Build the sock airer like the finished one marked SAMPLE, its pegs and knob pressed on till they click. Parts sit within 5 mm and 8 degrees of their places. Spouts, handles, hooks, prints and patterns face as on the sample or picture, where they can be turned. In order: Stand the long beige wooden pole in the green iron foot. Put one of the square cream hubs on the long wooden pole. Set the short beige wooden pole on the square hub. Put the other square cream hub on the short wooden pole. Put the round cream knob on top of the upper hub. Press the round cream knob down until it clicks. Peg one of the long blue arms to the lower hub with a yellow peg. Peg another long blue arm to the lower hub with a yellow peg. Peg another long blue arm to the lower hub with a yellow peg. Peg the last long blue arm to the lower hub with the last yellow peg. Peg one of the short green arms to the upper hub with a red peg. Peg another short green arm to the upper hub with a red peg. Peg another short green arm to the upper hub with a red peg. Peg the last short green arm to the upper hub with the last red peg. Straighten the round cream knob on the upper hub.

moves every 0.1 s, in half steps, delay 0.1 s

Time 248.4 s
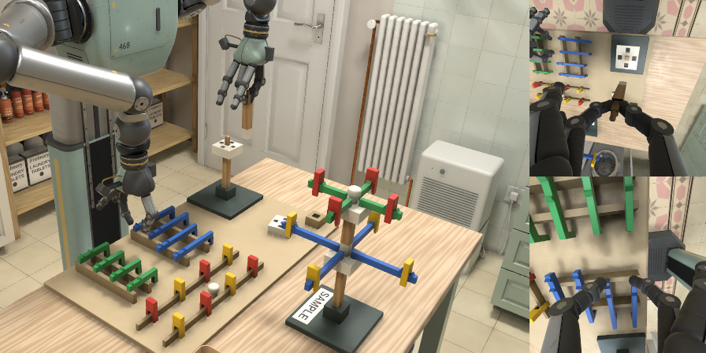C527 R438678530501600500420501560032t500474645i523603629m500524647r477603629e384574492 L491617587493599489556513582002t500508643i523419644m500489645r477414642e519533666

R558498433 L450508541
R562502426 L474516521
R557510435 L490508508
R539522457
R517534485
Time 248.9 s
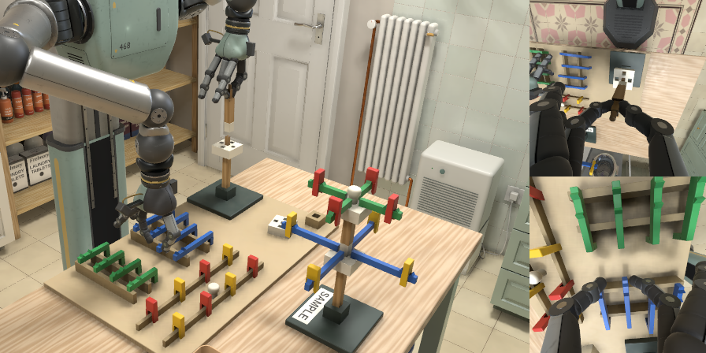C527 R453681512500600500420500560033t500474645i523603629m500524647r477603629e391575493 L484619593492599489556513582002t500508643i523419644m500489645r477414642e519534668

R507530507
R509514518 Lt500464472i500502500m500553446
R511502522
R513498523
R515498525e527496506 Li500501501
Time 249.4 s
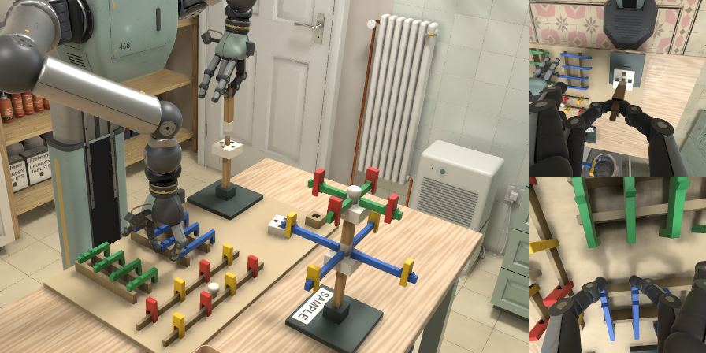C527 R455686515500600500420500560033t500474645i523603629m500524647r477603629e395577494 L483618593492599489556513582002t500509643i523421644m500489645r477414642e519534668

R514498522
R507490514
R498480503
R493470495
R493466495
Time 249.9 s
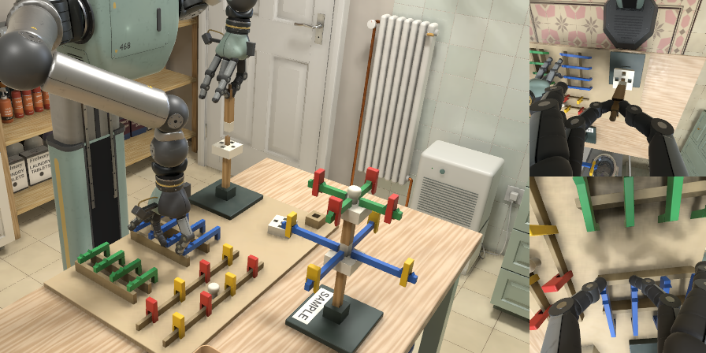C527 R457682518500600500420500560033t500474645i523603629m500524647r477603629e397575494 L484619593492599489556513582002t500509643i523422645m500489645r477414642e519534668

R497472498
hold
hold
hold
hold
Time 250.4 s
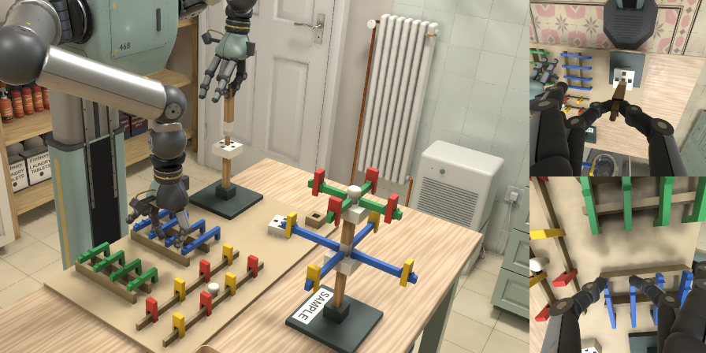C527 R457679518500600500420500560033t500474645i523603629m500524647r477603629e396573494 L484619593492599489556513582002t500509643i523422645m500489645r477414642e519534668

L497506505497500501500
L497512505496502502500
L498512506
L499508504499500502500
L501506503
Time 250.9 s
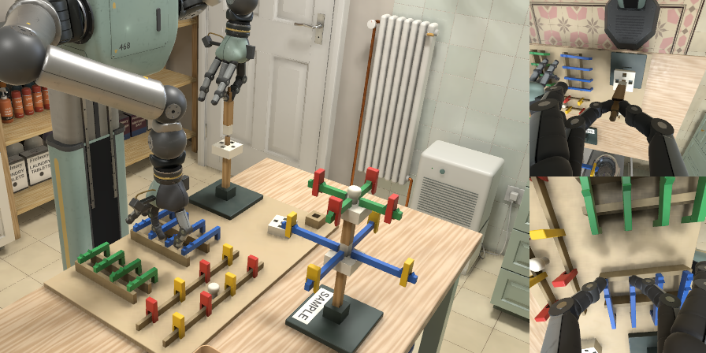C527 R457679518500600500420500560033t500474645i523603629m500524647r477603629e396573494 L483621593490599488556516581002t500509643i523422645m500489645r477414642e520536669

L499504502
L498504503
L498504503
L498506503
L498508503
